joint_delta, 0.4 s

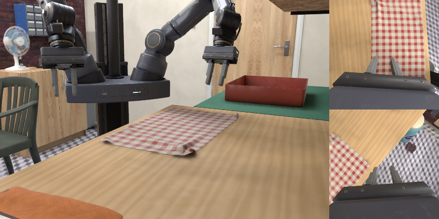R joints 2 34 3 93 -39 31 25, 595 -233 144, 43 0 -91, 0 -100 0, 35. L joints 41 35 41 95 -29 45 -44, 535 248 144, 26 -33 -91, -79 -62 0, 36. Torso joints 515. Base. Camera 1452 -232 281, -93 30 -22, 31 95 0

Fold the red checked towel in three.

R462531516501490550467500 L359543386430486524749500 B500500500
